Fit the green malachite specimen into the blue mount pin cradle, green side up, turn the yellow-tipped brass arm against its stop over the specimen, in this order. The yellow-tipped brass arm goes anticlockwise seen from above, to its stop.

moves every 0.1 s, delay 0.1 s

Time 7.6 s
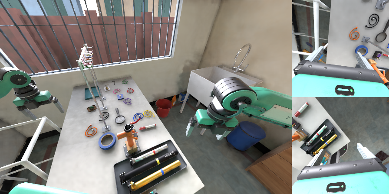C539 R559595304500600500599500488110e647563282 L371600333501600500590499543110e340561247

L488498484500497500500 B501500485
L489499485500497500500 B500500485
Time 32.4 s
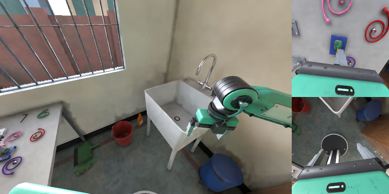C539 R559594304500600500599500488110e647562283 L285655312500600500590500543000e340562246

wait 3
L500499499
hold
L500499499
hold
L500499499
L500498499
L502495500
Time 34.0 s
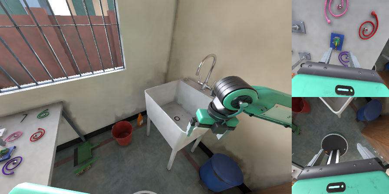C539 R560594304500600500599500488110e647562283 L287639313500600500590500543073e340560239

L502476500
L502489500e499503499
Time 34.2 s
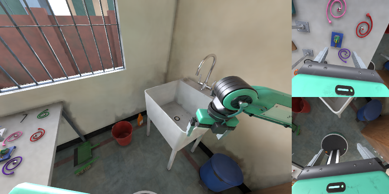C539 R559594304500600500599500488110e647562283 L288632313500600500590500543079e340560237

L501496500
hold
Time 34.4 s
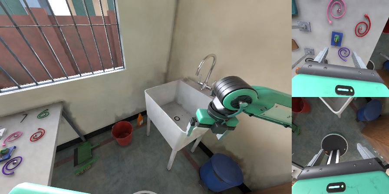C539 R559594304500600500599500488110e647562283 L288630313500600500590500543079e340561237

hold
hold
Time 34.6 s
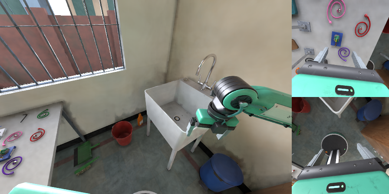C539 R559594304500600500599500488110e647562283 L288630313500600500590500543079e340561237

hold
hold
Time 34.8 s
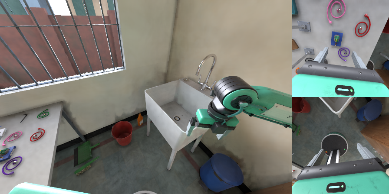C539 R559594304500600500599500488110e647562283 L288630313500600500590500543079e340561237

hold
hold
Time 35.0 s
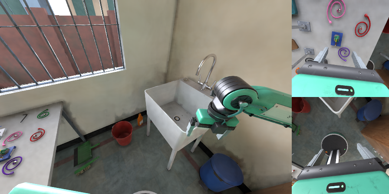C539 R559594304500600500599500488110e647562283 L288630313500600500590500543079e340561237

hold
hold
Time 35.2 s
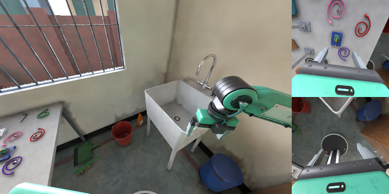C539 R559594304500600500599500488110e647562283 L288630313500600500590500543079e340561237

done
